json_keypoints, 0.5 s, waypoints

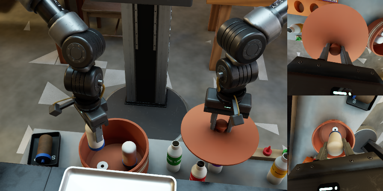R 580 -78 211, 0 0 -100, -76 -65 0, 43. L 544 273 240, 0 0 -100, -11 -99 0, 33. Base. Camera 1115 124 963, -67 -8 -74, -11 99 0
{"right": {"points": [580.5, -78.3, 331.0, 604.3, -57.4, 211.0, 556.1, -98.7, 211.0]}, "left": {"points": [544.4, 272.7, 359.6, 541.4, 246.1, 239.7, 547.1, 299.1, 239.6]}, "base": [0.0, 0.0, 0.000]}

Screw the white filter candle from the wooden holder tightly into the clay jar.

{"right": {"points": [576.8, -73.8, 235.8, 595.0, -53.8, 115.9, 558.9, -93.7, 115.8]}, "left": {"points": [543.9, 272.2, 362.9, 542.8, 262.2, 242.9, 544.9, 282.0, 242.9]}}
